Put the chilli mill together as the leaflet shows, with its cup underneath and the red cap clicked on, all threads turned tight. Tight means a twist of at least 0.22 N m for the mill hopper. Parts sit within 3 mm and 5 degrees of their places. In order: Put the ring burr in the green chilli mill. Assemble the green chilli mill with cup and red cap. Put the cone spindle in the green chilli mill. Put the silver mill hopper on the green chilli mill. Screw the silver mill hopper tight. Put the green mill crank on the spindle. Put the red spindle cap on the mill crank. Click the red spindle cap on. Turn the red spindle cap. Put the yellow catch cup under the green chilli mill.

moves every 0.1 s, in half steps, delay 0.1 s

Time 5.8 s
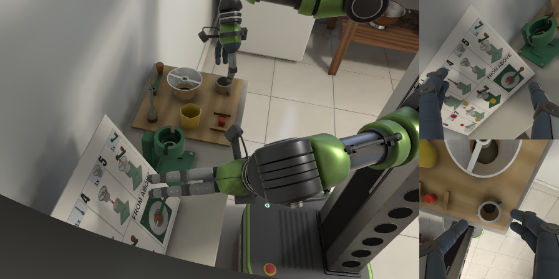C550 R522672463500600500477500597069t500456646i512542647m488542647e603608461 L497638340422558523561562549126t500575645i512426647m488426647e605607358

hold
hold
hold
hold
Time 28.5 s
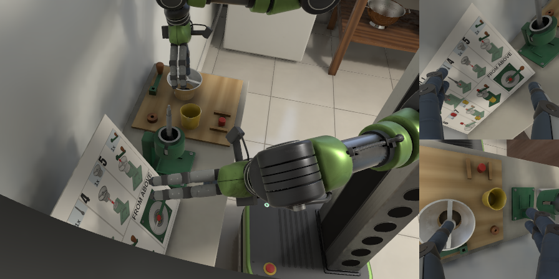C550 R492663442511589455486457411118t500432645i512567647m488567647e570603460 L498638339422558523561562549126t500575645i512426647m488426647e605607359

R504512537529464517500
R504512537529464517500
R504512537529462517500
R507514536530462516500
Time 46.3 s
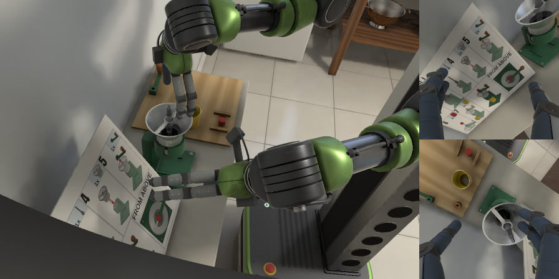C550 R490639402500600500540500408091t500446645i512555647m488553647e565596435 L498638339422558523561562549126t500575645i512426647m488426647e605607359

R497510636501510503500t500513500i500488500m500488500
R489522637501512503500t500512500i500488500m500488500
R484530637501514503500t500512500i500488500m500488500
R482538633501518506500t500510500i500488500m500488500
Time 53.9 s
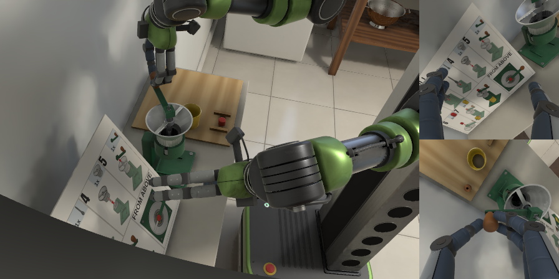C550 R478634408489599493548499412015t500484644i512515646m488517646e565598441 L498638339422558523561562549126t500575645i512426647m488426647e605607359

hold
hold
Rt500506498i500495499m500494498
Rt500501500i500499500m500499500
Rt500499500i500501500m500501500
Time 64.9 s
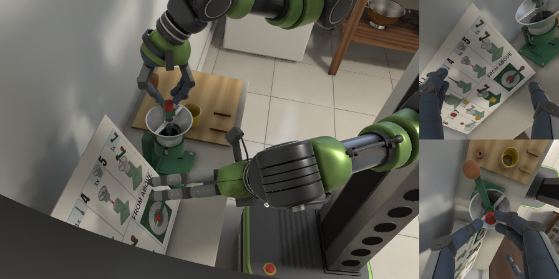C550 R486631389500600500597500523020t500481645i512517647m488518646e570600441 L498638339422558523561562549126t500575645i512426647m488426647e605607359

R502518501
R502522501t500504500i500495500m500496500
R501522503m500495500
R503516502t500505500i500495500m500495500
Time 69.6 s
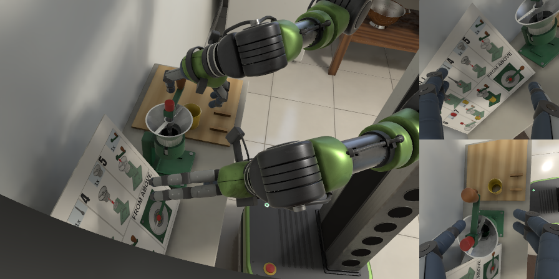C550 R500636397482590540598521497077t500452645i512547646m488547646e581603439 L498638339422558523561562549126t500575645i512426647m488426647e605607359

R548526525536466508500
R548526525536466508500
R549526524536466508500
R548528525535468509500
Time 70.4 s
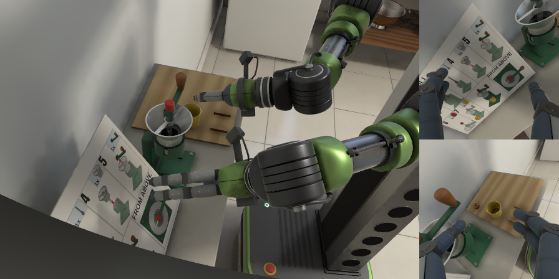C550 R513644404456567560589523540077t500452645i512547646m488547646e596607453 L498638339422558523561562549126t500575645i512426647m488426647e605607358

R507588532536468508500
R499600533536468508500
R494608534536466508500
R491610535536466508500
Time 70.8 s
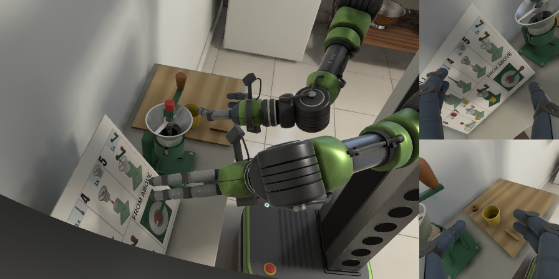C550 R514659410440549563577515562077t500452645i512547646m488547646e599608459 L498638339422558523561562549126t500575645i512426647m488426647e605607358

R491608535534466506500
R493600532532470507500
R495578525525476505500
R498556518518482502500
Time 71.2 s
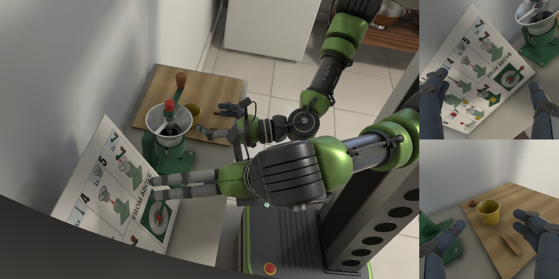C550 R512676415427533559564504577077t500452645i512547646m488547646e598608458 L498638339422558523561562549126t500575645i512426647m488426647e605607358

R500532510
hold
R501502503500498500500
hold
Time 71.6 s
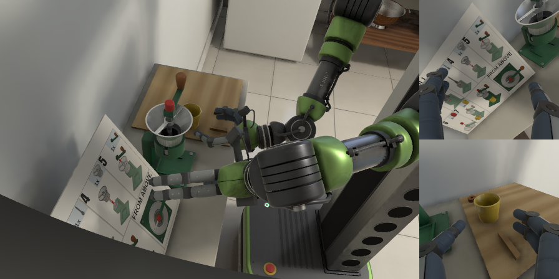C550 R512682417423530557559500580077t500452645i512547646m488547646e597608455 L498638339422558523561562549126t500575645i512426647m488426647e605607358

hold
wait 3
R500500500
hold
hold
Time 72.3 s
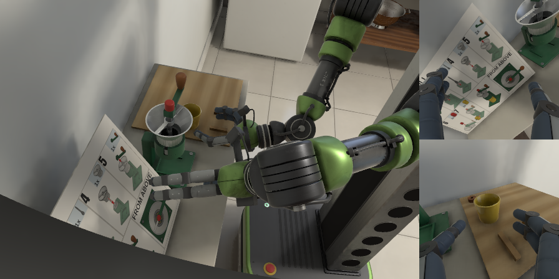C550 R512682417423530556559500581077t500452645i512547646m488547646e597608456 L498638339422558523561562549126t500575645i512426647m488426647e605607358

hold
R498500506501494503500
R492500512501488503500
R481502524501478503500
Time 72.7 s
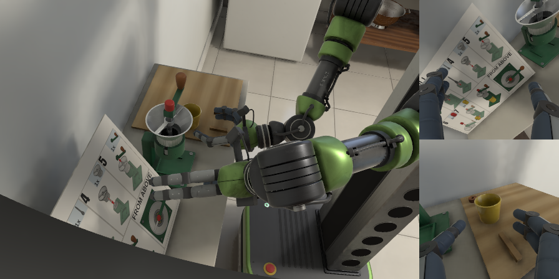C550 R511682417423529556559500581077t500452645i512547646m488547646e597608456 L498638339422558523561562549126t500575645i512426647m488426647e605607358

R470504533499474502500t500504500i500495500m500495500
R459508540500476500500t500505500i500494500
R451508539500484500500t500509500i500491500m500491500
R456506528t500512500i500488500m500488500
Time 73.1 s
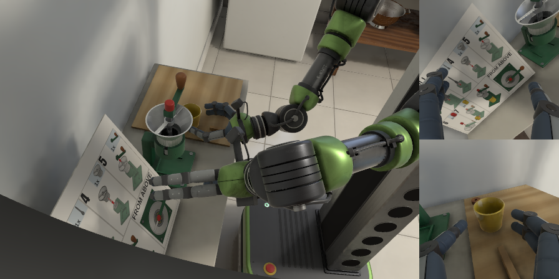C550 R505683422415529545547501588070t500456645i512543646m488543646e600608461 L498638339422558523561562549126t500575645i512426647m488426647e605607358

R468506519t500512500i500488500m500488500
R482502509t500502500i500499500m500499500
Rt500503499i500497500m500498500
Rt500506498i500494499m500496499
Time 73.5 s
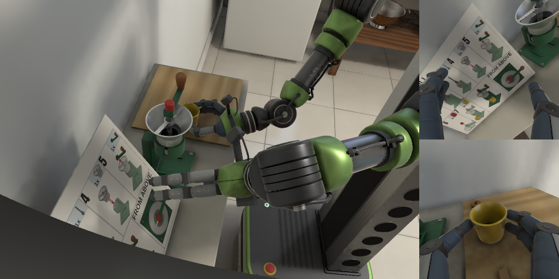C550 R500684425414529543545500589053t500465646i512535646m488534646e599608461 L498638339422558523561562549126t500575645i512426647m488426647e605607358

Rt500508498
Rt500509499i500492499m500494499
Ri500491499
R503496499500498500500m500494499
R503490495
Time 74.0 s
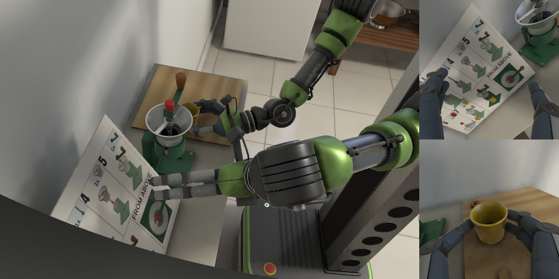C550 R500684425414529543545500589049t500467645i512534646m488532646e599608461 L498638339422558523561562549126t500575645i512426647m488426647e605607358

R505480482500492500500
R507470461500486500500
R509468436500478500500
R512474411500472500500
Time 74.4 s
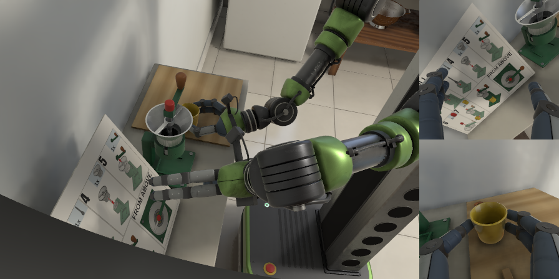C550 R500681422413529540542500591049t500467645i512534647m488532646e601608463 L498638339422558523561562549126t500575645i512426647m488426647e605607358

R514486391500472500500
R514502379500474500500
R513512378500478500500
R509518383500484500500
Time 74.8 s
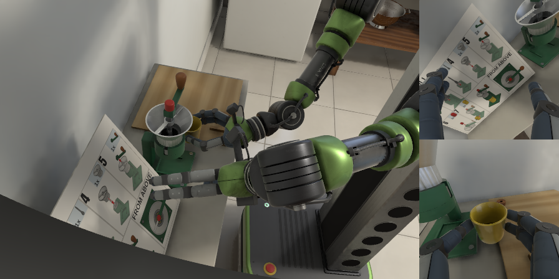C550 R502679409409529528529500596049t500467645i512534647m488532646e599608461 L498638339422558523561562549126t500575645i512426647m488426647e605607358

R506518402500490500500
R503514427500494500500
R502508455
hold
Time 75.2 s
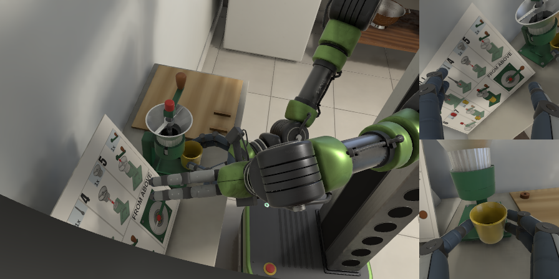C550 R503682390406529520521500598049t500467645i512534647m488532646e592606448 L498638339422558523561562549126t500575645i512426647m488426647e605607358

hold
hold
R502500501
hold
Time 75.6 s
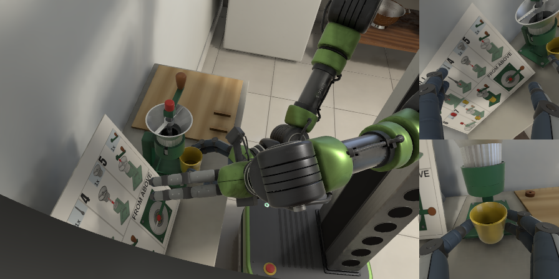C550 R503682386406529519520500598049t500467645i512534647m488532646e590606445 L498638339422558523561562549126t500575645i512426647m488426647e605607358

hold
R492500502
R481500504
R464500507499500502500
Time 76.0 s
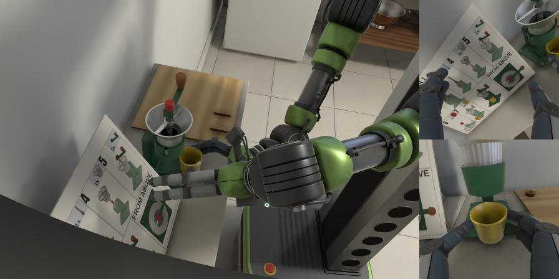C550 R502683386406529519520500598049t500467645i512534647m488532646e590606445 L498638339422558523561562549126t500575645i512426647m488426647e605607358

R451502508
R447502510
R450502510
R463502509
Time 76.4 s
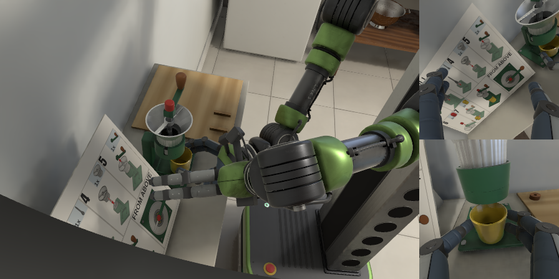C550 R495683387406528519520500598049t500467645i512534647m488532646e585604441 L498638339422558523561562549126t500575645i512426647m488426647e605607358

R477502506
hold
R498500503
hold
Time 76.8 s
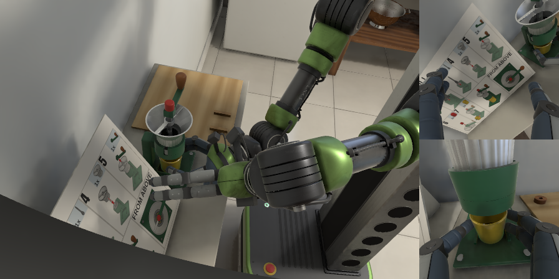C550 R490683387406528519520500598049t500467645i512534647m488532646e581603438 L498638339422558523561562549126t500575645i512426647m488426647e605607358

hold
Rt500506499i500494499m500496500
R501500503t500502500i500498500m500499500
Rt500499500i500501500m500501500
Rt500498500i500502500m500502500
Rt500497500i500503500m500503500
Rt500497500i500503500m500503500
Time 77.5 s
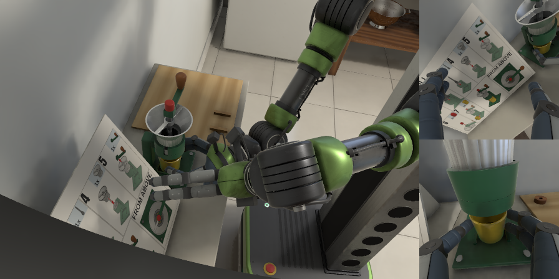C550 R490684388406529519520500598051t500466645i512535647m488533646e581603438 L498638339422558523561562549126t500575645i512426647m488426647e605607358

Rt500497500i500502500m500503500
hold
R504498501t500496500i500503500m500505500
R510498500t500493500i500506500m500508500
R521496497
R547492491
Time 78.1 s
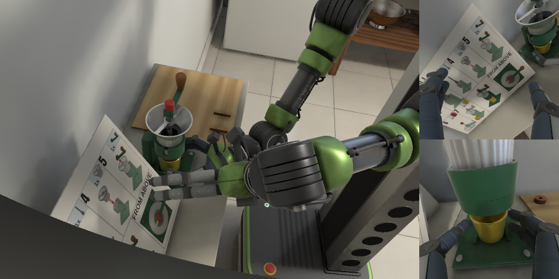C550 R490684388406529519520500598063t500459645i512540647m488540646e582603438 L498638339422558523561562549126t500575645i512426647m488426647e605607358

R574488487
R598486484
R606484483
R591486484
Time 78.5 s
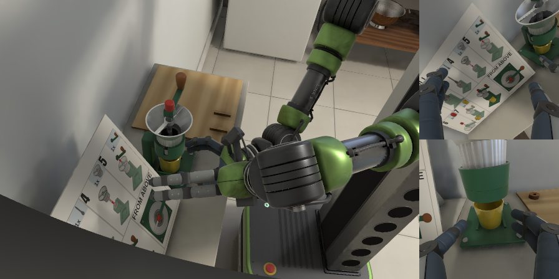C550 R500682386406529519520500598071t500456645i512543647m488544646e589605443 L498638339422558523561562549126t500575645i512426647m488426647e605607358

R566490489
R538494494
hold
hold
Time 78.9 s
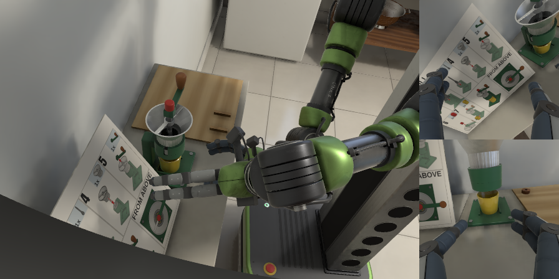C550 R512681383406529519520500598071t500456645i512543647m488544646e594607448 L498638339422558523561562549126t500575645i512426647m488426647e605607358

hold
hold
hold
hold
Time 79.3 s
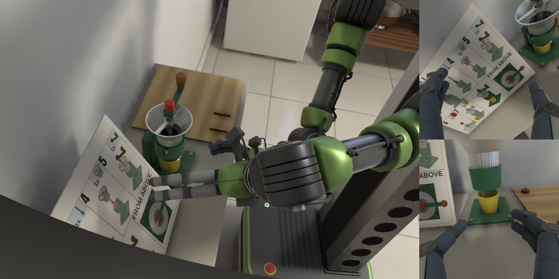C550 R513680383406529519520500598071t500456645i512543647m488544646e595607448 L498638339422558523561562549126t500575645i512426647m488426647e605607358

hold
hold
hold
hold
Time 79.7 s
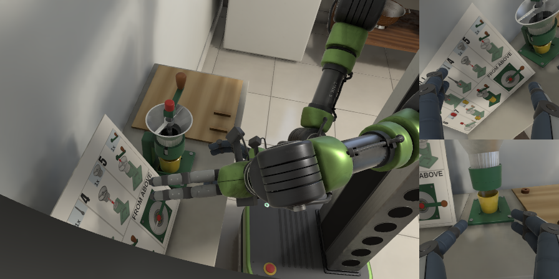C550 R513680383406529519520500598071t500456645i512543647m488544646e595607448 L498638339422558523561562549126t500575645i512426647m488426647e605607358

done
